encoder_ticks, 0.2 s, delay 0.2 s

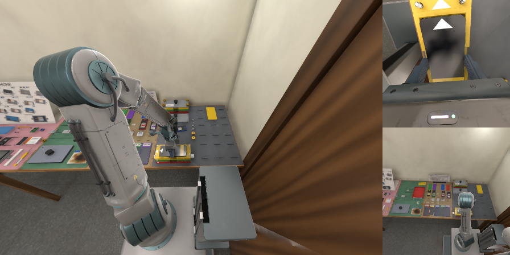R joints 62 21 -39 137 28 30 -124, 19 -334 77, 1 0 -100, 0 -100 0, 72. Torso joints 545. Base. Head -91 47. Camera -78 71 703, -1 -68 -74, -100 2 0
2757,2283,1605,3604,2361,2385,640,72,545,0,0,2048,1011,2587

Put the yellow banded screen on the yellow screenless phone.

2777,2298,1626,3607,2384,2368,619,67,545,0,0,2048,1012,2587
